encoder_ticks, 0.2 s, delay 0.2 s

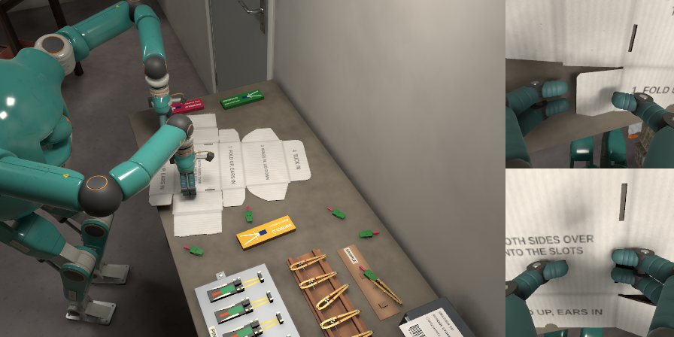R joints 107 38 -77 87 87 -84 151, 521 -8 -2, 0 3 -100, 20 -98 -3, 46, tips 0 -32 130, 12 31 130, -12 31 129. L joints 99 83 -75 131 -90 72 -7, 404 197 23, 3 -13 -99, 20 -97 14, 46, tips 0 33 129, 12 -31 131, -12 -31 131. Torso joints 384. Base. Camera 805 -866 986, -7 69 -72, 100 9 -1
3270,2476,1177,3036,3038,1092,3768,46,0,-32,130,12,31,130,-12,31,129,3169,2989,1196,3535,1028,2865,1968,46,0,33,129,12,-31,131,-12,-31,131,384,0,0,2048

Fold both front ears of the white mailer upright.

3260,2477,1176,3034,3035,1105,3762,49,0,-32,129,12,34,133,-12,32,133,3179,2943,1169,3521,997,2855,2002,46,0,33,130,12,-31,130,-12,-31,130,382,0,0,2048
